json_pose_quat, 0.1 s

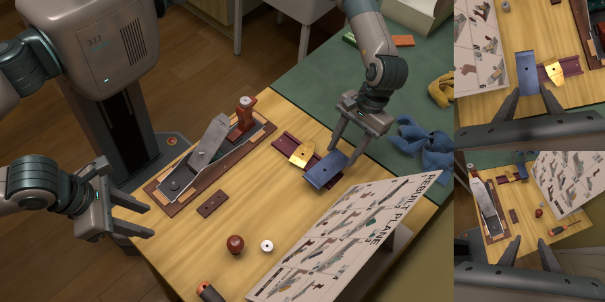R 532 -245 195, 25 44 -86, 87 -50 0, 46. L 685 261 63, -1 -28 -96, -100 8 -1, 55. Base. Camera 906 -346 959, -41 37 -83, 70 72 -3
{"right": {"position": [0.532, -0.245, 0.195], "rotation": [0.130, -0.835, -0.484, -0.225], "gripper": 0.046}, "left": {"position": [0.685, 0.261, 0.063], "rotation": [0.099, 0.672, -0.727, 0.101], "gripper": 0.055}, "base": [0.000, 0.000, 0.000]}

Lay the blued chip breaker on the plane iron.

{"right": {"position": [0.531, -0.245, 0.195]}, "left": {"position": [0.641, 0.237, 0.095], "rotation": [0.036, 0.682, -0.728, 0.059], "gripper": 0.045}}
